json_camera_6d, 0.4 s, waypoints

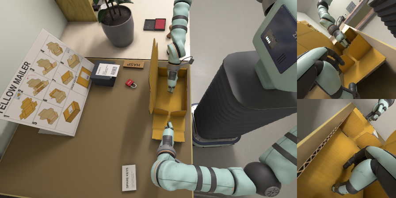R 122 -52 757, 7 43 90, -27 88 -40, 26, tips 12 9 105, 14 59 105, 5 36 61. L 84 147 612, 9 12 99, -4 99 -12, 30, tips 12 -10 91, 13 -68 91, 5 -37 62. Base. Camera 680, -7 -43 -90
{"right": {"position": [0.122, -0.052, 0.757], "rotation": [0.960, 0.216, -0.180, -0.272, 0.877, -0.396], "gripper": 0.026, "thumb": [0.012, 0.009, 0.105], "index": [0.014, 0.059, 0.105], "middle": [0.005, 0.036, 0.061]}, "left": {"position": [0.084, 0.147, 0.612], "rotation": [0.996, 0.027, -0.089, -0.037, 0.992, -0.117], "gripper": 0.030, "thumb": [0.012, -0.010, 0.091], "index": [0.013, -0.068, 0.091], "middle": [0.005, -0.037, 0.062]}, "base": [0.000, 0.000, 0.000]}

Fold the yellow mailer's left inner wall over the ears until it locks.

{"right": {"position": [0.122, -0.050, 0.762], "rotation": [0.960, 0.215, -0.181, -0.271, 0.877, -0.396], "gripper": 0.024, "thumb": [0.012, 0.013, 0.105], "index": [0.013, 0.064, 0.105], "middle": [0.005, 0.036, 0.061]}, "left": {"position": [0.082, 0.148, 0.599], "rotation": [0.995, 0.027, -0.096, -0.045, 0.980, -0.194], "gripper": 0.028, "thumb": [0.013, -0.011, 0.090], "index": [0.013, -0.068, 0.091], "middle": [0.005, -0.037, 0.062]}, "base": [0.000, -0.001, 0.000]}
